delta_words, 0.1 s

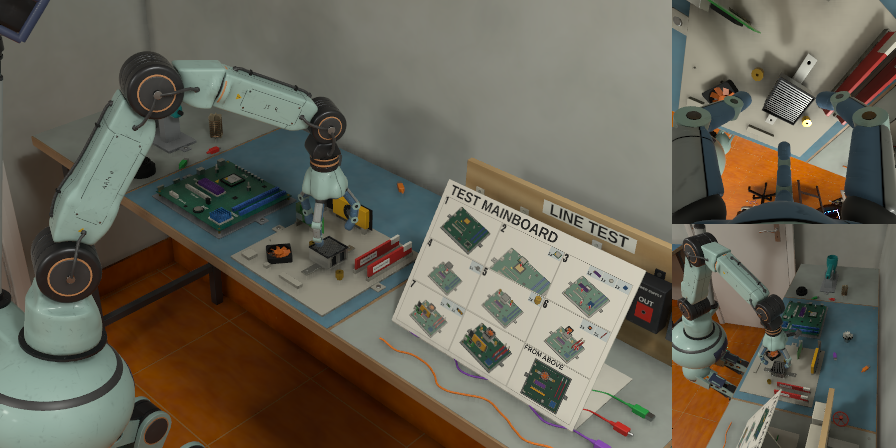R -26 1062 1641, 1 100 1, 71 0 -71, 82, tips 0 -49 146, 42 24 147, -43 25 146. Base. Camera 1148, 0 54 84, 100 0 0

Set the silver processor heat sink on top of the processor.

R right 3 down 8 near 3 cw 1 close 1t500500500i500501500m500500500 B500500500
